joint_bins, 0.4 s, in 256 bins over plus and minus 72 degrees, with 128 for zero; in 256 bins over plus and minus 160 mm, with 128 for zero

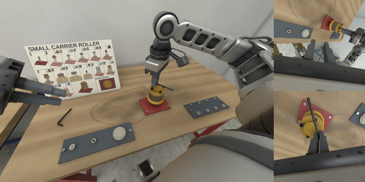R joints 87 63 -71 123 98 -105 -148, 354 -245 165, 0 0 -100, -48 88 0, 4. L joints 99 60 -82 123 123 -60 -118, 353 78 239, 1 -71 -71, 0 -71 71, 23. Torso joints 364. Base. Camera 113 -37 421, 64 -32 -70, -45 -89 0

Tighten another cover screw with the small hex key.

126 128 128 128 126 129 116 0 128 128 128 128 128 128 128 52 128 128 128 128
